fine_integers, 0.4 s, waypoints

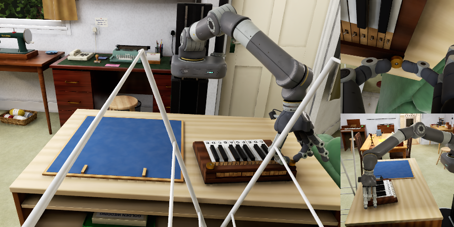R 786 315 67, 17 12 -98, -36 93 6, 18, tips 0 -23 158, 30 104 173, 0 18 160, -30 107 169. Base. Camera 1553 -67 570, -91 -2 -42, -4 100 3
78601,31460,6724,-5248,28971,1363,1761,0,-2266,15785,3034,10362,17301,0,1825,16027,-3034,10694,16943,0,0,0

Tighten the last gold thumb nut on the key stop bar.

78601,31464,6576,5433,28771,204,297,0,-1361,15374,3034,10890,16920,0,348,15299,-3034,9734,17493,25,-1,-4
